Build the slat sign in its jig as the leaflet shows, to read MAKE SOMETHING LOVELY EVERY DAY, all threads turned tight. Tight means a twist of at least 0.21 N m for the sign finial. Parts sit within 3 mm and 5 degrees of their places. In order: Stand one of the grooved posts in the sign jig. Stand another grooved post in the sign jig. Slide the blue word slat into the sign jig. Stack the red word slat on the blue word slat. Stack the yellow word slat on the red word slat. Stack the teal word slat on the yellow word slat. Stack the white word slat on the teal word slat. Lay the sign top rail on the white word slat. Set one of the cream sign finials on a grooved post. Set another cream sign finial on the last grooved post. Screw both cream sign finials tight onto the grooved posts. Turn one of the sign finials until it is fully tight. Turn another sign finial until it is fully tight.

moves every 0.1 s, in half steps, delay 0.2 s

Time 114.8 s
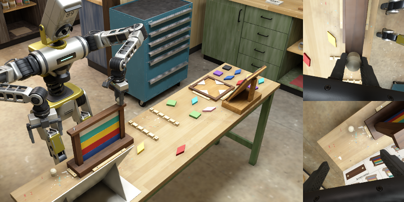C535 R386745529500600500588500547110e315685540 L460743598500600500441500581029e483678665

R473586527502464496484
R481588522502462496500
R494590517500464498474
R503588512498468502500
R507582507496470504490
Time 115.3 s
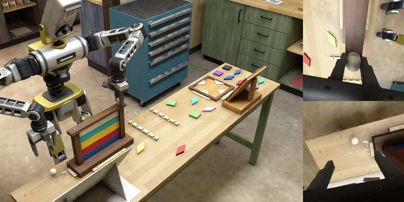C535 R379769535502600503568496573072e308696541 L460743598500600500441500581029e483678665

R507570505496478502500
R504560502498488502500e523524491 Le500500500
R502550500498494500500e517526494
R500542500e510520497 Le500500500
R500522500
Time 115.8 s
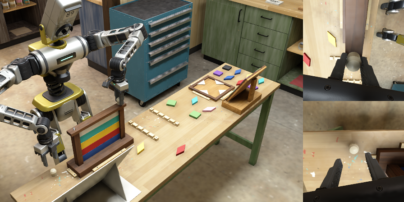C535 R380789537500600500552500586050e316700537 L460743598500600500441500581029e483678665

R500506500
hold
hold
R500522500
R500544500
R500554500
